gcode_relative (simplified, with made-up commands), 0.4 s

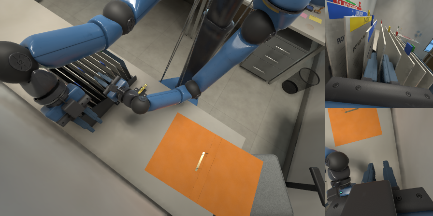R 706 62 319, -10 49 -87, 98 19 -1, 22. L 572 -140 203, 16 -99 -5, -97 -17 17, 13. Base. Camera 681 260 760, -34 -19 -92, -69 71 11

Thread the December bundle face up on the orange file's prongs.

T2 G91 G1 X0.3 Y-1.8 Z-0.1 A-0.3 B0.4 C0.3 S0.4
